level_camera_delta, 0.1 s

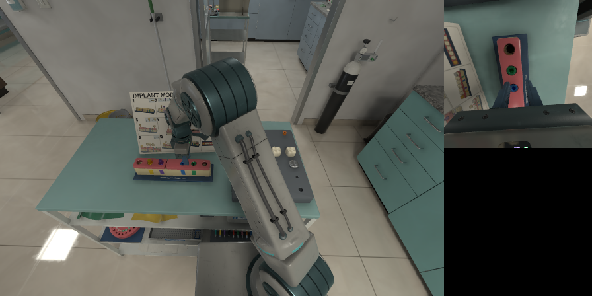R -145 611 483, 0 100 -1, -3 -1 -100, 30. Base. Camera 736, 0 75 66, 100 0 0

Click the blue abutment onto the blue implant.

R557499492500500500500 B500500500
